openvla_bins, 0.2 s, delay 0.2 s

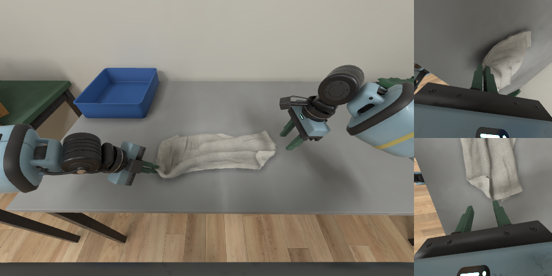R 260 7 515, -16 59 79, -9 -81 58, 43. L -176 100 523, 47 32 82, 30 -93 19, 5. Base. Head 0 49. Camera 517, 0 -66 -75

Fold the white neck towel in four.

117 133 142 118 133 124 94 128 128 128 128 128 128 0 128 128 128 128 128
